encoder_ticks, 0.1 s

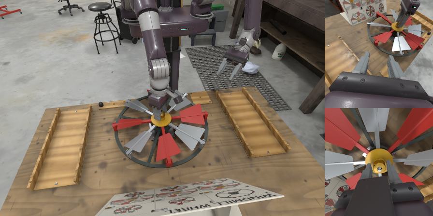R joints -7 63 15 56 0 46 136, 580 -122 117, 0 0 -100, -78 62 0, 43. L joints 24 21 56 87 92 49 20, 472 190 197, 50 -60 -62, -77 -64 0, 52. Torso joints 874. Base. Camera 1092 -180 672, -70 9 -71, 15 99 -2
1965,2770,2220,2681,2047,2570,3593,43,2326,2282,2689,3038,3098,2608,2279,52,874,0,0,2048

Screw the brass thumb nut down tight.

1966,2767,2223,2683,2051,2565,3270,43,2326,2282,2689,3038,3098,2608,2279,52,874,0,0,2048
